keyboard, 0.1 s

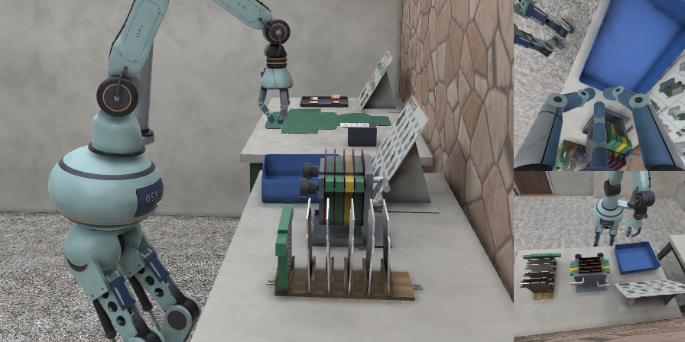R 56 386 2009, 1 100 0, 99 -1 -11, 15, tips 0 -16 147, 13 8 146, -14 8 147. Base. Camera 1429, 0 26 96, 100 1 0

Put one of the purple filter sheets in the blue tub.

B 8 -9 0.0
